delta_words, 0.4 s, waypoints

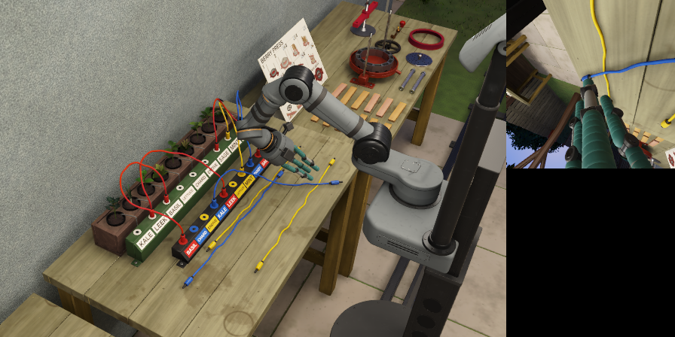R 238 1337 1532, 72 68 13, -68 73 -7, 28. Base. Camera 1417, 2 66 76, 100 -3 0

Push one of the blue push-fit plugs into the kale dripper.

R right 41 down 27 away 20 tipnear 1 ccw 3 tipright 7 B500500500
